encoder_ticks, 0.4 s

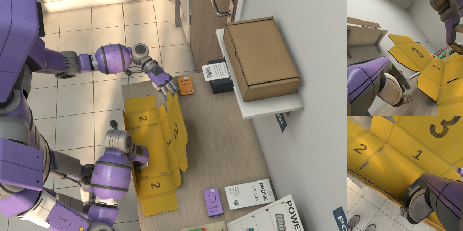R joints 42 27 -63 119 27 -100 68, 304 -33 18, -41 1 -91, 91 1 -41, 3, tips 15 42 120, 21 58 123, 5 60 121, -12 64 121. L joints 27 27 -4 70 111 -68 -94, 484 180 49, 33 -63 -70, -32 63 -71, 10, tips 15 -34 125, 21 -59 126, 4 -60 125, -13 -60 122. Torso joints 511. Base. Camera 392 -522 1214, 7 47 -88, 98 -18 -2
2529,2358,1337,3403,2351,912,2819,3,15,42,120,21,58,123,5,60,121,-12,64,121,2355,2356,2007,2847,3316,1278,982,10,15,-34,125,21,-59,126,4,-60,125,-13,-60,122,511,0,0,2048

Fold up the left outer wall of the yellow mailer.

2536,2342,1352,3361,2402,900,2806,0,18,58,113,20,46,120,5,57,122,-12,58,122,2356,2356,2007,2849,3316,1278,984,10,15,-34,124,21,-59,126,4,-60,125,-13,-60,122,510,0,0,2048
